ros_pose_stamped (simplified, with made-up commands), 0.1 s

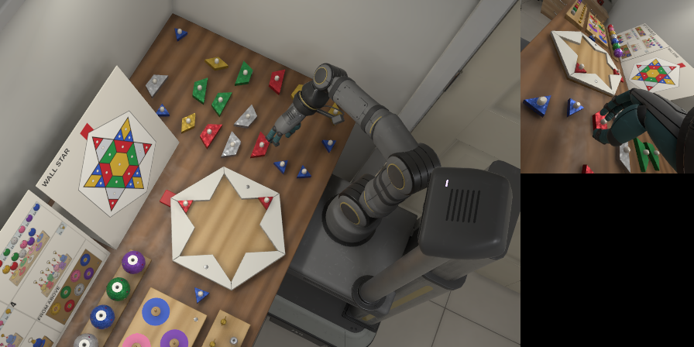R 311 -70 71, 1 2 -100, 54 84 2, 24, tips 12 21 104, 20 58 105, 5 58 105. Base. Camera 221 591 1461, 6 -37 -93, -90 -43 11
pose: {position: {x: 0.3105, y: -0.0702, z: 0.0710}, orientation: {x: 0.283, y: 0.959, z: 0.010, w: 0.002}}
gripper: {position: 0.0240}
thumb: {thumb_x: 0.0123, thumb_y: 0.0213, thumb_z: 0.1043}
index: {index_x: 0.0199, index_y: 0.0577, index_z: 0.1054}
middle: {middle_x: 0.0055, middle_y: 0.0580, middle_z: 0.1053}
base: {forward: 0.0000, left: 0.0000, turn_left: 0.000}

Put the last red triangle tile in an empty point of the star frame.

pose: {position: {x: 0.3217, y: -0.1224, z: 0.0574}, orientation: {x: 0.385, y: 0.923, z: 0.000, w: 0.001}}
gripper: {position: 0.0241}
thumb: {thumb_x: 0.0124, thumb_y: 0.0213, thumb_z: 0.1043}
index: {index_x: 0.0196, index_y: 0.0581, index_z: 0.1055}
